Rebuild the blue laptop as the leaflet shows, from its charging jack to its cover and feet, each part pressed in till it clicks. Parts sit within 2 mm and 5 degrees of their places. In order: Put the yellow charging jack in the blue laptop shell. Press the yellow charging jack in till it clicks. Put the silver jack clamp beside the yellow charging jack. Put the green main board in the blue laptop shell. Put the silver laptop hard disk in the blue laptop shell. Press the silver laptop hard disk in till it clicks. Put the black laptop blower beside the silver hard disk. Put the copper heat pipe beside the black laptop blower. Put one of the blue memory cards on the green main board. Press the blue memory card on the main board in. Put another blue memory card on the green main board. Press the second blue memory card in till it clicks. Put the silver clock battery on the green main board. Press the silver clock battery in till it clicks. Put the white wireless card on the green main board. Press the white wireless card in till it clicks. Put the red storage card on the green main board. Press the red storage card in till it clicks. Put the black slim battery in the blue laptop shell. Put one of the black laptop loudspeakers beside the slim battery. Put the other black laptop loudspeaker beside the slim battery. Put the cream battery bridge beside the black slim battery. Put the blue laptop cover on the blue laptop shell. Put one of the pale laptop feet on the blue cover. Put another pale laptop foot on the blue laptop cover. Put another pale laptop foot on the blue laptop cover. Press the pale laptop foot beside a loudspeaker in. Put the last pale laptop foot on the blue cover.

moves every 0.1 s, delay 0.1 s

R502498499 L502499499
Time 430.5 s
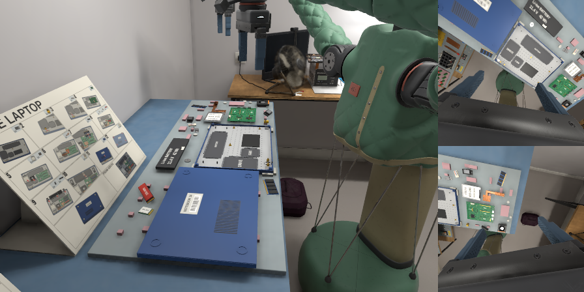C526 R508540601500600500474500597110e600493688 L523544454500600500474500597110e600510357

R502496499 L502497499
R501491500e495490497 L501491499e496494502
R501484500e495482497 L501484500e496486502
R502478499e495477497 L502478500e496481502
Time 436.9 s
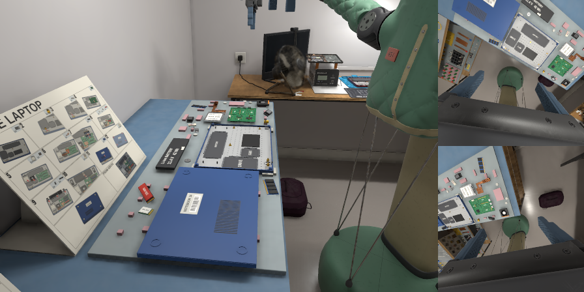C526 R540536623499597478520522595110e648498701 L540512456500600500483500599110e609479352

R499524494495505498500e487537507
R498523491495504498500e484538506
R497522488496503498500e482537505
R497524485496503498500e479538503
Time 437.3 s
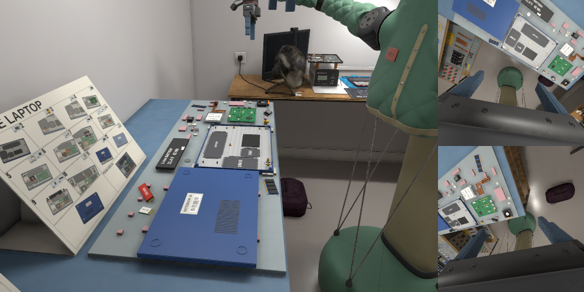C526 R539548621500595470528529592110e646509703 L540512456500600500483500599110e609478352

R496522482496503498500e478538502
R496521480497503498500e475536500
R495520477497502498500e474534499
R495520474497501498500e472533497
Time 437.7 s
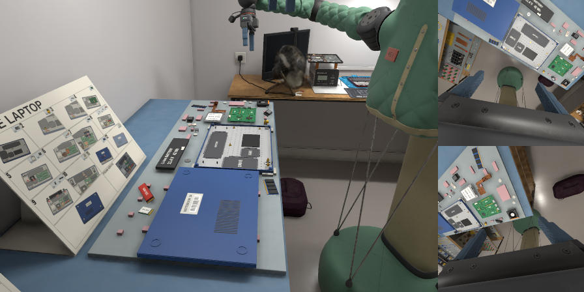C526 R536558613502594465534532588110e639522704 L540512456500600500483500599110e609479352

R495519472497501498500e470533495
R495517471498501498500e470529494 Le495502503
R496516469498501498500e468526492
R496516462498500497500e463525491
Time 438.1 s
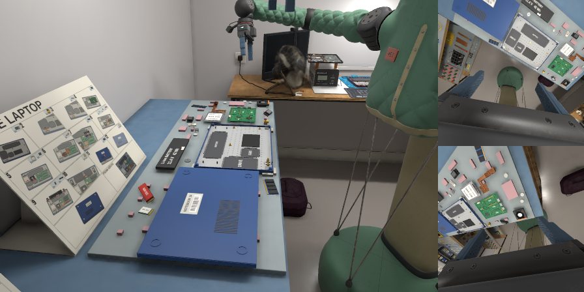C526 R534566602504592461536535587110e630533703 L540512456500600500483500599110e609479352

R495516460e460523488
R496513463500499498500e463517488
R498511465500499498500e465514487
R499509464500499499500e466512486
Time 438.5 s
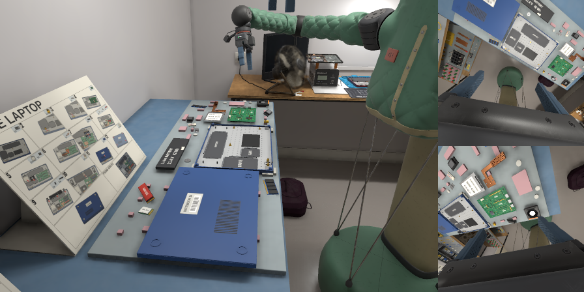C526 R532574586509591460536534587110e616541698 L540512456500600500483500599110e609479352

R500508464501499499500e465507485
R501507465501499499500e465503484
R501506465502498499500e465503484
R501505467503498500500e466499483
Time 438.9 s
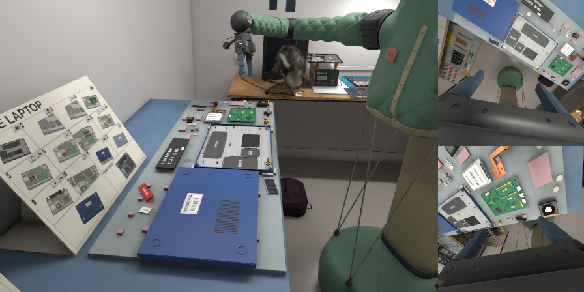C526 R532578570511592462536532588110e602543692 L540512456500600500483500599110e609479352

R503505467503498500500e466497481
R504504469503499500500e468496481
R504504471503499500500e470493482
R504503473504498501500e471492482
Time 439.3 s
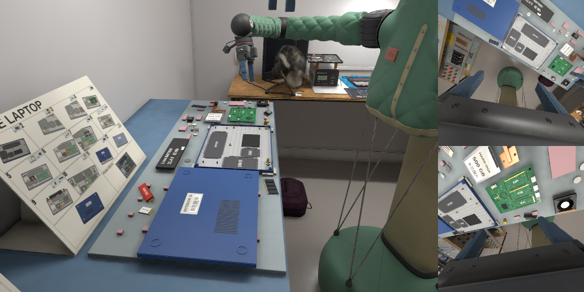C526 R533581556512593467534528590110e589542685 L540512456500600500483500599110e609478352

R504502474504498501500e470489479
R505503476504499501500e473488480
R505503478505499501500e474487481
R505502480505499501500e476484480 Le495503502
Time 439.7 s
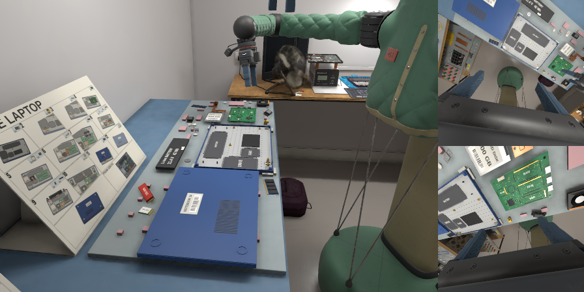C526 R534583545512596473531522592110e578537677 L540511456500600500483500599110e609479352

R505503482505499502500e478486481 Le495505502
R504501484505499502500e479484481
R504501486505500502500e481483482
R504501488504500502500e484484484
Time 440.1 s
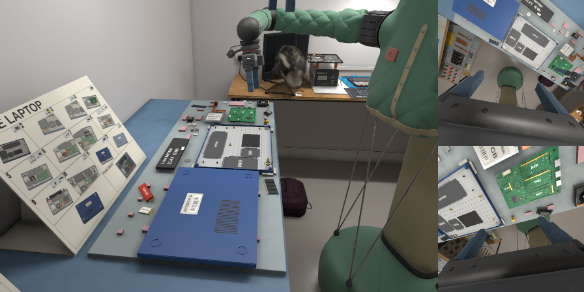C526 R536585538510598481529515594110e569529670 L540512456500600500483500599110e609478352

R504501489504499502500e484484482
R504501491505500502500e485483483
R504501492505500502500e486484483
R503501494504500502500e488487484
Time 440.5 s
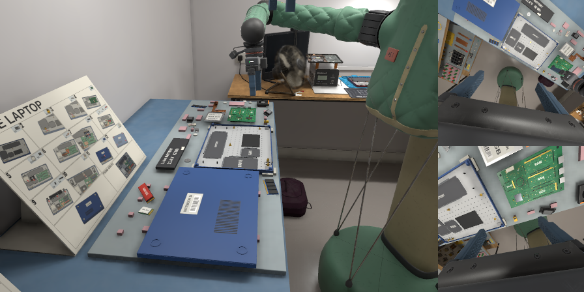C526 R537586534507599488529510595110e564521663 L540512456500600500483500599110e609478352

R502501494504500502500e488486484
R502500496504500502500e490486486
R502500497504500502500e491487487
R502500497503500502500e492489488
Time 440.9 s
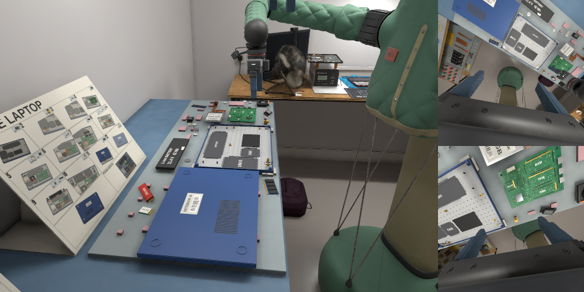C526 R538587532504600494528505596110e560514658 L540512456500600500483500599110e609478352

R502499498503500502500e493490489
R502500499e494493489
R501499499502501501500e495492492
R501499499502501502500e495494492
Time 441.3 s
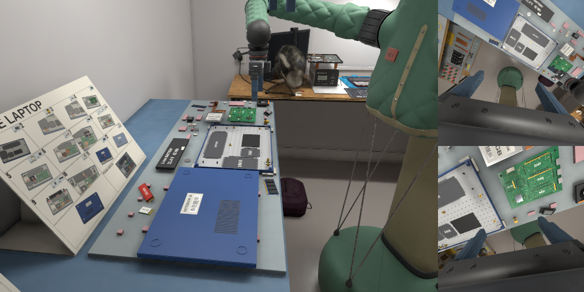C526 R538587531502600497529502596110e559508655 L540512456500600500483500599110e609478352

Re495497492
R501499499501500501500
hold
hold
